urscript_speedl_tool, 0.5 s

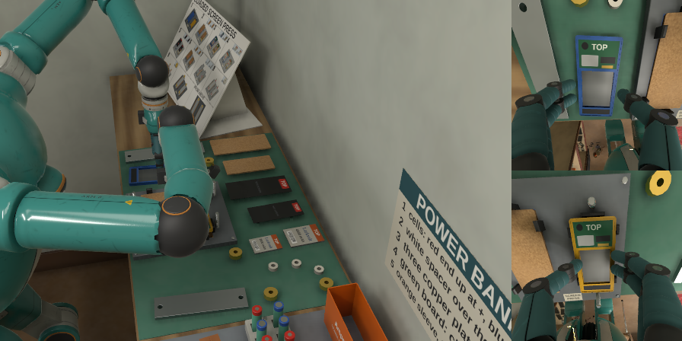R -147 817 969, 0 100 -4, 24 -4 -97, 40, tips 0 -29 146, 12 28 147, -12 28 147. L -227 815 1202, -1 100 0, 15 0 -99, 59, tips 0 39 145, 12 -37 147, -12 -37 147. Base. Camera 1690, 1 58 82, 100 -1 0

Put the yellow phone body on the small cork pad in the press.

speedl(in_tool([-0.002, 0.003, 0.008, 0.07, 0.02, 0.00]), a=5) # right
rq_move(204) # right
set_thumb([0.000, 0.000, 0.000]) # right
set_index([0.000, 0.000, 0.000]) # right
set_middle([0.000, 0.000, 0.000]) # right
speedl(in_tool([0.000, 0.000, 0.000, 0.00, 0.00, 0.00]), a=5) # left
rq_move(135) # left
set_thumb([0.000, 0.000, 0.000]) # left
set_index([0.000, 0.000, 0.000]) # left
set_middle([0.000, 0.000, 0.000]) # left
set_base([0.000, 0.000, 0.000])
